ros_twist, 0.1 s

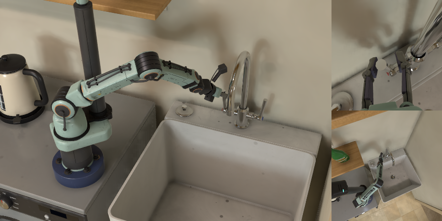R -11 553 972, -24 71 -66, 90 41 11, 31. Camera 1206 -166 2092, -71 29 -64, 39 92 -3

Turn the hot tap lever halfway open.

twist: {linear: {x: 0.000, y: 0.000, z: 0.000}, angular: {x: 0.00, y: 0.00, z: 0.00}}
gripper: {position: 0.000}
